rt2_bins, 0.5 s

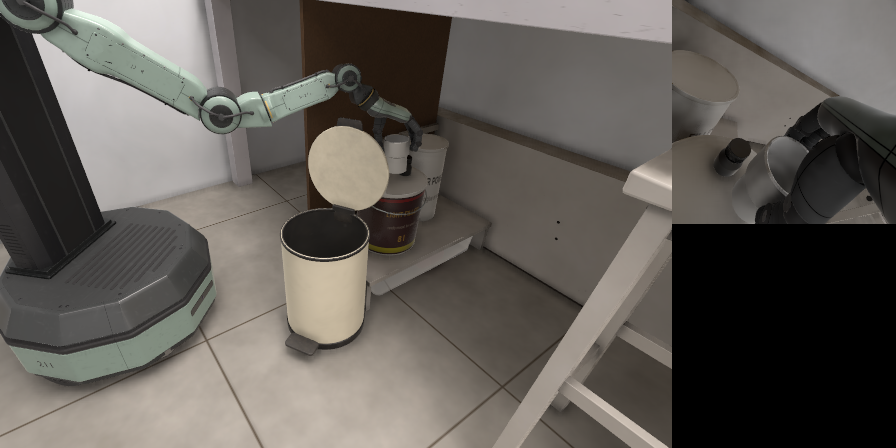R 815 361 502, 17 3 -99, 95 26 17, 77, tips 20 11 149, 27 113 152, 5 100 150, -16 104 146. Camera 830 -771 959, -14 82 -55, 98 18 1

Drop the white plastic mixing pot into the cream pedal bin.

0 130 124 134 127 127 129 118 128 128 128 128 128 128 128 128 128 128 128 128
